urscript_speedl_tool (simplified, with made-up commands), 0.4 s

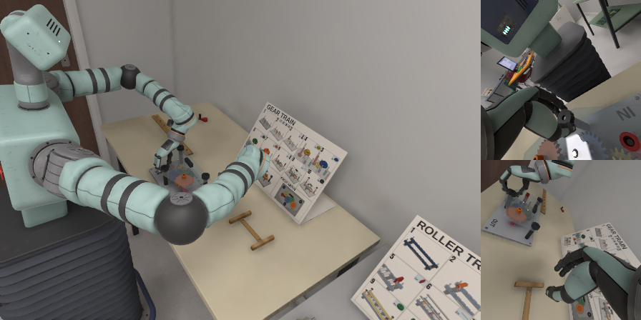R 51 640 727, 0 100 -1, 1 1 100, 28, tips 13 19 104, 20 59 105, 5 59 105. L -230 713 907, 0 100 0, 60 0 80, 21, tips 16 -23 104, 19 -58 105, 4 -56 104. Base. Camera 807, 4 59 81, 100 -7 0

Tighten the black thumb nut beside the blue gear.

right: speedl(in_tool([0.000, 0.000, 0.000, 0.00, 0.00, 0.00]), a=5)
right: rq_move(166)
right: set_thumb([0.000, 0.000, 0.000])
right: set_index([0.000, 0.000, 0.000])
right: set_middle([0.000, 0.000, 0.000])
left: speedl(in_tool([0.000, 0.000, 0.000, 0.00, 0.00, 0.00]), a=5)
left: rq_move(174)
left: set_thumb([0.007, 0.055, 0.018])
left: set_index([-0.001, -0.030, 0.007])
left: set_middle([-0.003, -0.025, 0.008])
set_base([0.000, 0.000, 0.000])
